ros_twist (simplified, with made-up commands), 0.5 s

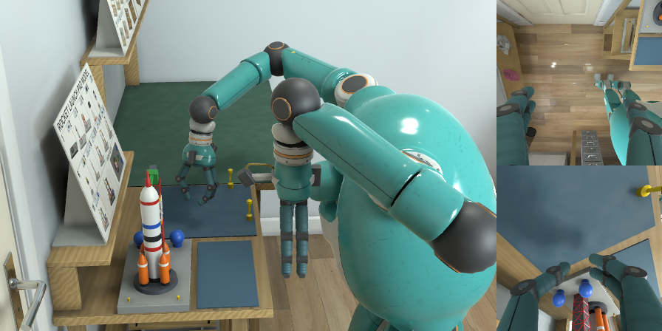R 458 -248 97, 11 18 -98, -91 42 -2, 27, tips 0 -22 145, 12 22 146, -12 23 146. L 259 391 369, 0 0 -100, 0 -100 0, 126, tips 0 75 145, 12 -74 147, -12 -74 147. Base. Camera 338 1277 941, -1 -90 -44, -100 1 0

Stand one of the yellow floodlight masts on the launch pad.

right_twist: {linear: {x: -0.100, y: -0.255, z: 0.018}, angular: {x: -0.25, y: 0.13, z: 0.08}}
right_gripper: {position: 0.023}
right_thumb: {thumb_x: 0.000, thumb_y: -0.001, thumb_z: 0.002}
right_index: {index_x: 0.000, index_y: -0.002, index_z: 0.001}
right_middle: {middle_x: 0.000, middle_y: -0.002, middle_z: 0.001}
left_twist: {linear: {x: 0.000, y: 0.000, z: 0.000}, angular: {x: 0.00, y: 0.00, z: 0.00}}
left_gripper: {position: 0.126}
left_thumb: {thumb_x: 0.000, thumb_y: 0.000, thumb_z: 0.000}
left_index: {index_x: 0.000, index_y: 0.000, index_z: 0.000}
left_middle: {middle_x: 0.000, middle_y: 0.000, middle_z: 0.000}
cmd_vel: {linear: {x: 0.000, y: 0.000}, angular: {z: 0.000}}
